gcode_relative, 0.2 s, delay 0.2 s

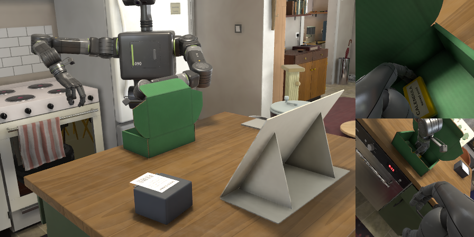R 442 -242 153, 0 0 -100, 42 91 0, 43, tips 15 18 124, 23 76 126, 6 76 125, -10 40 66, -22 39 59. L 574 138 19, 0 -1 -100, -66 -75 1, 84, tips 14 1 125, 24 -98 126, 7 -98 125, -10 -42 56, -22 -41 52. Base. Camera 1963 363 521, -95 -10 -28, -9 99 -4

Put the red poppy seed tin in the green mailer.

T1 G91 G1 X0.0 Y0.0 Z0.0 A0.0 B0.0 C0.0 S42.8
T2 G91 G1 X0.0 Y0.0 Z0.0 A0.0 B0.0 C0.0 S90.1
T2 M100 (thumb) 0.9 1.1 0.0
T2 M100 (ring) 0.1 1.4 1.2
T2 M100 (little) 0.7 0.8 3.6
